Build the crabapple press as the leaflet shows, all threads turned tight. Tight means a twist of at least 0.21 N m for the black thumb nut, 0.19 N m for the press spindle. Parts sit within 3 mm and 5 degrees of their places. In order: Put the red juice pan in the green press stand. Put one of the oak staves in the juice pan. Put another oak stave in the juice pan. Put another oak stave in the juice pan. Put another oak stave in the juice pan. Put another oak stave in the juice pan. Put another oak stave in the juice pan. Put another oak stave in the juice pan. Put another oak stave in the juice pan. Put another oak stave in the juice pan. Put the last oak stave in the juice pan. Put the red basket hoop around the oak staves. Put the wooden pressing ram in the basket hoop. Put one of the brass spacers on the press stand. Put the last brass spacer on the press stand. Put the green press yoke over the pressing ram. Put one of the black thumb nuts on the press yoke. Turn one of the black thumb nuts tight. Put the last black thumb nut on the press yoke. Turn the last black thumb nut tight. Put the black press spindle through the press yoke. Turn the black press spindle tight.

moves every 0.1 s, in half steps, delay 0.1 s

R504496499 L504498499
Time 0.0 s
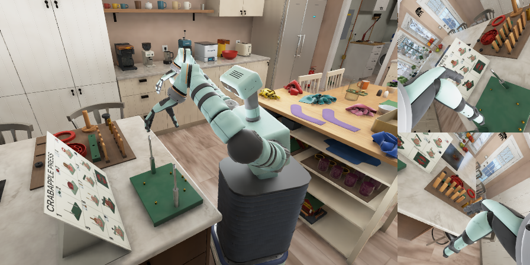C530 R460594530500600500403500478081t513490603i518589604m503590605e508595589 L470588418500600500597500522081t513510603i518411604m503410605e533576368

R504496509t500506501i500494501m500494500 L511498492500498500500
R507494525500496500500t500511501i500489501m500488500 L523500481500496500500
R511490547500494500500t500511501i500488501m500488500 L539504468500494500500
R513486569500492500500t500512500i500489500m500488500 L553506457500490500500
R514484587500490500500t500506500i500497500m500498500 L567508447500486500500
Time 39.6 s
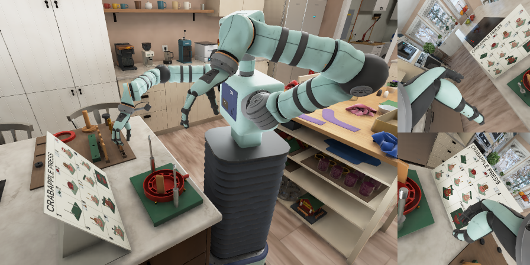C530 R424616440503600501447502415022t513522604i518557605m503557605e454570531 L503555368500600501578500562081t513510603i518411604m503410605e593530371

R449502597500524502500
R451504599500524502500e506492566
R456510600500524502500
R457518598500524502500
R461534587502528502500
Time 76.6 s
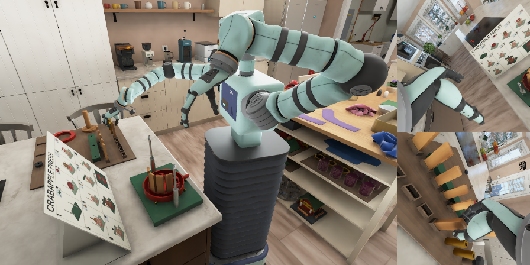C530 R383637514482594530414500449022t513522605i518557606m503557605e459574564 L503555368500600500578500562081t513510603i518411604m503410605e593530371

hold
hold
hold
Rt501512499i501495500m500493500
Ri501494500m500492499
Rt501512499i500494500m500492499
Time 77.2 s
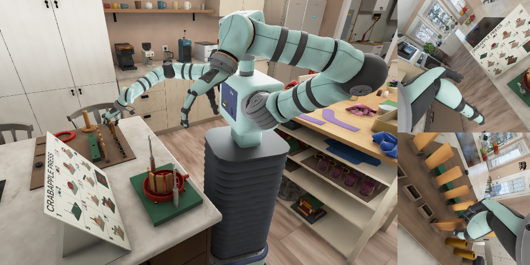C530 R383637513482594530414500449015t513526605i518555606m503554606e459574564 L503555368500600500578500562081t513510603i518411604m503410605e593530371

Rt501507499i499493499m500491497
Rt501509498i499492498m500491496
Rt501514496i499491497m501491496
Rt501517494i499492497
Rt501518494
Rt500519493i500492498
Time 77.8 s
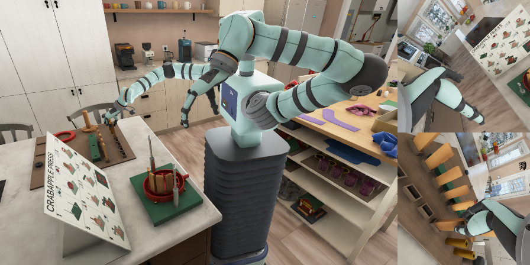C530 R383637513482594530414500449005t514531605i518549605m503548605e459574564 L503555368500600500578500562081t513510603i518411604m503410605e593530371

hold
hold
hold
R502480500
R502460500500498500500
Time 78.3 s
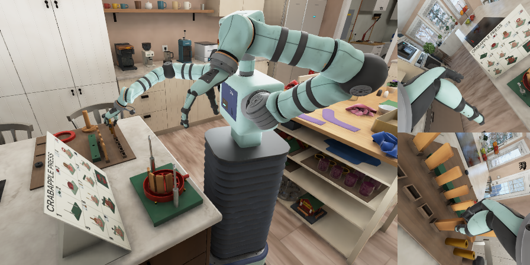C530 R383637513482594530414500449005t513532605i519550606m504549605e459574564 L503555368500600500578500562081t513510603i518411604m503410605e593530371

R506444491500480500500
R514432477500462500500
R526436454500454498500e505466505
R538444430500450498500
R543456415500454500500
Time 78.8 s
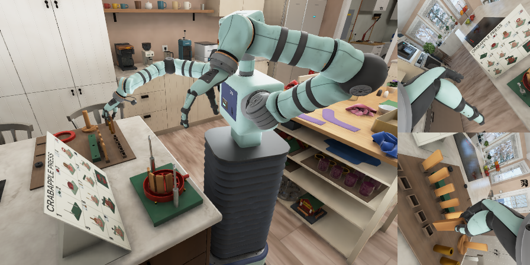C530 R385624509477594526425500434005t513532605i519550606m504549605e461567567 L503555368500600500578500562081t513510603i518411604m503410605e593530371

R543468406500460498500
R543474406500464498500
R543480406500466498500
R546482408500464500500
R548482410500460500500
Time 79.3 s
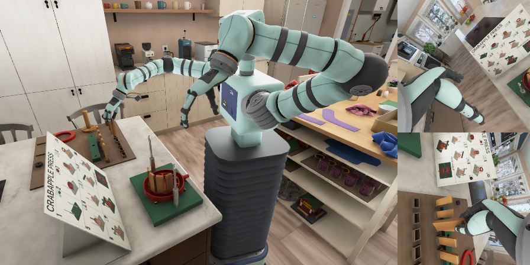C530 R397615482470594515459501409005t513532605i519550606m504549605e458564559 L503555368500600500578500562081t513510603i518411604m503410605e593530371

R552482411500458498500
R557482414500458498500
R560482418500458500500e493500452
R562482419500456500500
R567482422500456498500
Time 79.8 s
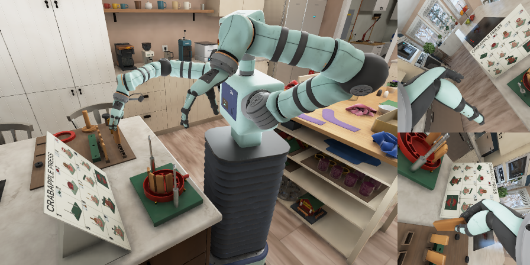C530 R411611457466594503498502400005t513532605i519550606m504549605e455565545 L503555368500600500578500563081t513510603i518411604m503410605e593530371

R572482428500458498500
R577480433500458498500
R580480436500458498500
R582482440500458498500
R585482443498456498500
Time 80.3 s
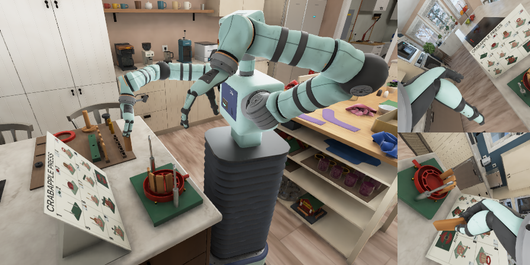C530 R431606436469595490538503407005t513532605i519550606m504549605e454567531 L503555368500600500578500563081t513510603i518411604m503410605e593530371

R588482447498458498500
R588482451500460500500
R590482450500466500500e514492442
R592484450500470498500e517490440
R593488452500468498500e521496437
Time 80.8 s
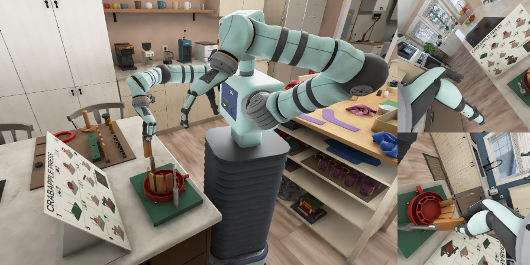C530 R452602422475595480568503426005t513532605i519550606m504549605e457567516 L503555368500600500578500563081t513510603i518411604m503410605e593530371

R591490454500464498500
R584500458500454498500
R570514462500448498500
R541540478500462500500
R515564495500480500500
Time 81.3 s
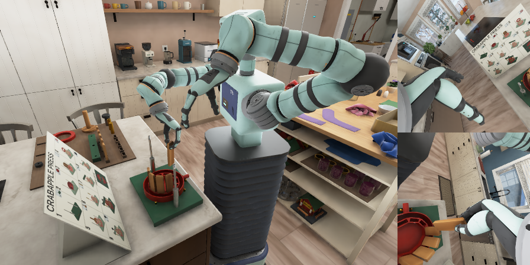C530 R478602407486595472592502460005t513532605i519550606m504549605e465569498 L503555368500600500578500563081t513510603i518411604m503410605e593530371

R503574504
R499572506
R501556506
R503538504
R502518502
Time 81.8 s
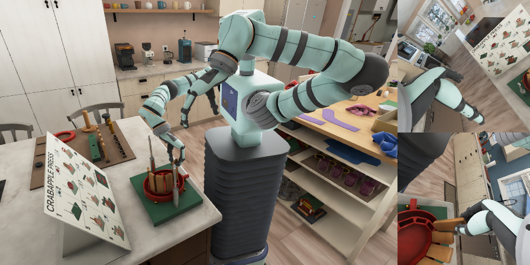C530 R480621406489595471595501469005t513532605i519550606m504549605e467581496 L503555368500600500578500562081t513510603i518411604m503410605e593530371

R502504502
hold
R501496504
hold
hold
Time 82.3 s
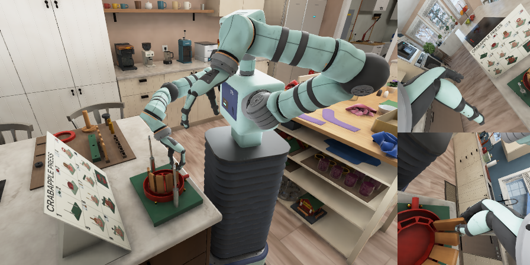C530 R480624406489595471595502469005t513532605i519550606m504549605e467583496 L503555368500600500578500563081t513510603i518411604m503410605e593530371

R501496504
hold
hold
R499500506497496496500
R497506507495494495500
R497516505495496495500e500512500
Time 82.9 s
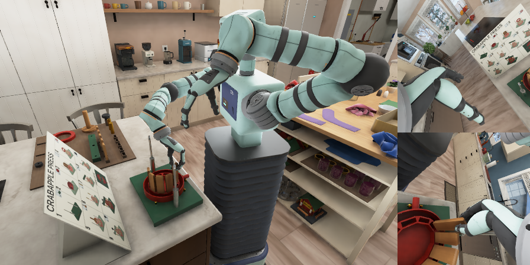C530 R480624406490595471595500470005t513532605i519550606m504549605e467584496 L503555368500600500578500562081t513510603i518411604m503410605e593530371

R498524502498498498500e502512498
R501526504
R503524504
R503514504
hold
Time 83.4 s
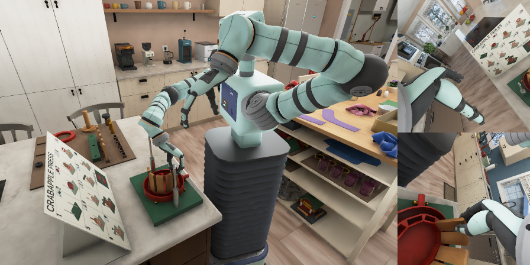C530 R479631407493595468596498472005t513532605i519550606m504549605e467588497 L503555368500600500578500562081t513510603i518411604m503410605e593530371

hold
hold
Rt497493500i500505500m500506500
Rt498494499m500506499
Rt499495498i500505500m501506499
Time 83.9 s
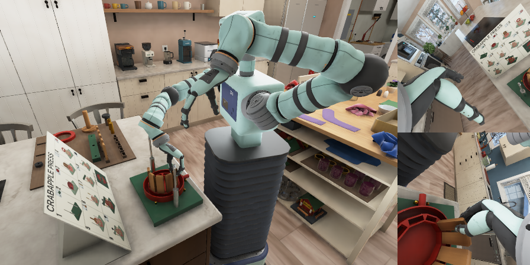C530 R479631407493595469596498472008t513530605i519552606m504551605e467588497 L503555368500600500578500562081t513510603i518411604m503410605e592530371

Rt499493499i500505500m500506500
R502496502t499496500i500502500m500503501
Rt498498501m499500501
Rt499501501
Rt499502500i499500499
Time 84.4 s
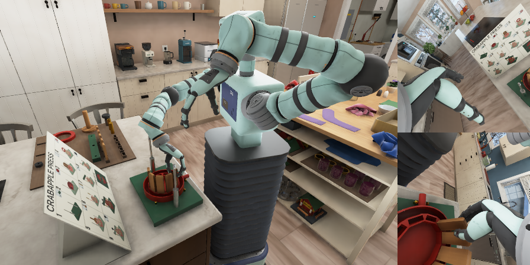C530 R479631407493595469596498472020t511524604i519556606m504557605e467588497 L503555368500600500578500562081t513510603i518411604m503410605e593530371

hold
hold
hold
hold
hold
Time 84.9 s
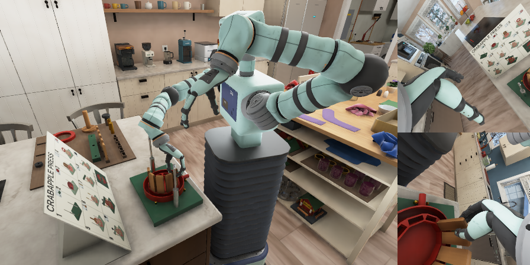C530 R479631407493595469596498472018t510526604i518556605m503556605e467588497 L503555368500600500578500562081t513510603i518411604m503410605e593530371

hold
hold
hold
hold
hold
